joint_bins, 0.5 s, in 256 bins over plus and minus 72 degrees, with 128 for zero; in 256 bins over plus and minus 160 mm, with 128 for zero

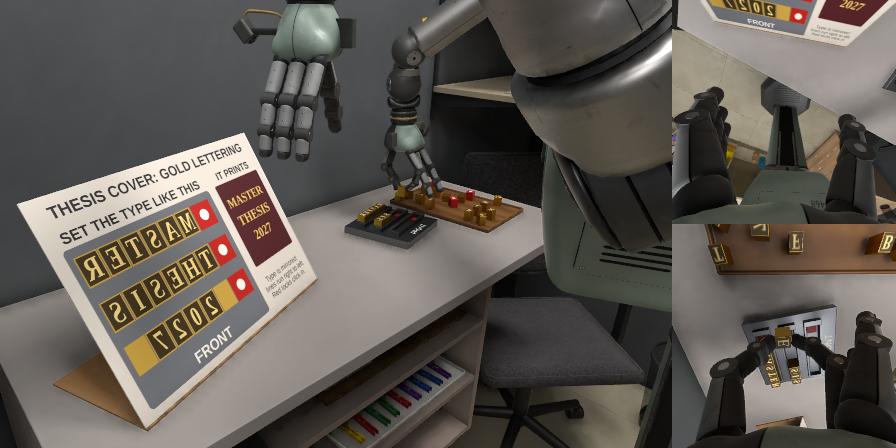R joints -28 129 -3 106 -49 25 -40, 428 -505 939, -6 1 -100, -96 28 6, 13, tips 0 -17 144, 23 85 143, 0 14 146, -23 85 142. L joints 145 20 -108 113 -71 48 -87, 408 51 1179, 0 0 -100, 0 -100 0, 126, tips 0 76 145, 23 -74 147, 0 -74 147, -23 -74 147. Torso joints 718. Base. Camera 147 613 1316, 35 -85 -39, -92 -38 1

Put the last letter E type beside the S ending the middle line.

119 134 142 138 131 123 137 1 128 128 128 128 126 129 128 128 128 128 123 130 128 128 128 128 128 128 128 255 128 128 128 128 128 128 128 128 128 128 128 128 128 128 128 128
